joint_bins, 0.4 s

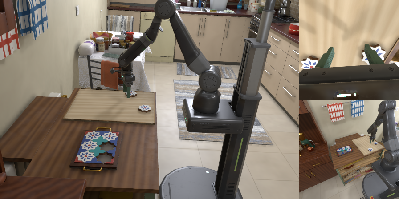R joints 12 44 93 0 43 -29, 510 -157 61, -1 1 -100, 30 -95 -1, 75. Torso joints 481. Base. Camera 425 1395 787, -3 -90 -44, -100 1 5

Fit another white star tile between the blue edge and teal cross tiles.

160 135 121 129 126 98 174 128 128 128 128
